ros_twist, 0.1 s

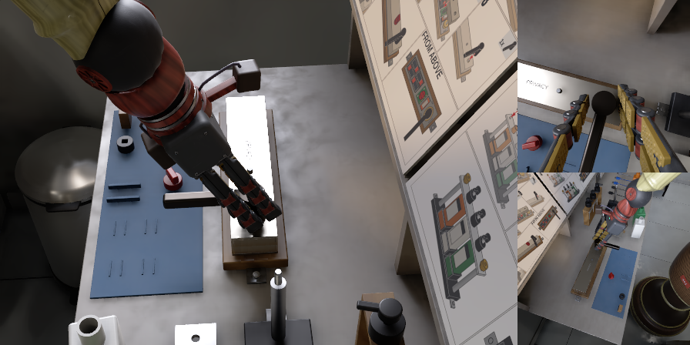R 546 -270 85, 41 -13 -90, -29 -96 0, 42. Camera 219 -725 707, 42 56 -72, 79 -62 -2

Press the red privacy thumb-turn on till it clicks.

twist: {linear: {x: 0.000, y: 0.000, z: 0.000}, angular: {x: 0.00, y: 0.00, z: 0.00}}
gripper: {position: 0.042}
